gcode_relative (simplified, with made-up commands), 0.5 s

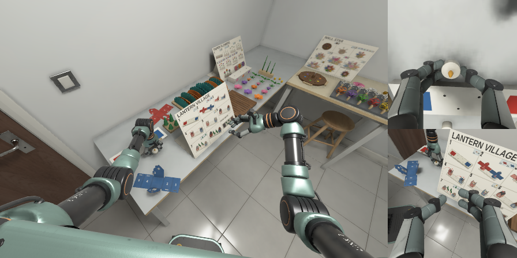R 603 -112 262, 20 76 -62, 98 -15 14, 22, tips 0 -20 145, 12 19 147, -12 19 146. L 574 306 18, 0 0 -100, -80 60 0, 28, tips 0 22 145, 12 -23 146, -12 -23 146. Base. Camera 131 10 795, 64 8 -77, 13 -99 0

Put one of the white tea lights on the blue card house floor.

T1 G91 G1 X0.0 Y0.0 Z0.0 A0.0 B0.0 C0.0 S21.8
T2 G91 G1 X0.3 Y-0.2 Z22.2 A0.0 B0.0 C0.0 S12.6
